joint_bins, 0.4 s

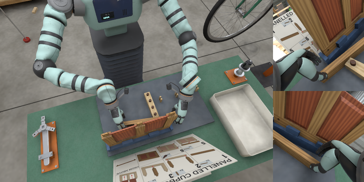R joints 62 42 -64 92 57 -75 106, 579 -102 75, 5 25 -97, 98 -19 0, 34, tips 12 16 104, 18 63 105, 4 63 105. L joints 50 30 -29 73 67 -73 44, 626 142 75, -6 -25 -97, -98 19 1, 34, tips 13 -16 105, 18 -63 105, 4 -63 105. Torso joints 291. Base. Camera 814 -98 832, -44 12 -89, 29 96 -2

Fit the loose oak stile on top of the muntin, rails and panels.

127 127 127 125 127 130 126 108 128 128 128 128 128 128 128 128 128 125 127 128 128 124 132 129 109 128 128 128 128 128 128 128 128 128 128 128 128 128
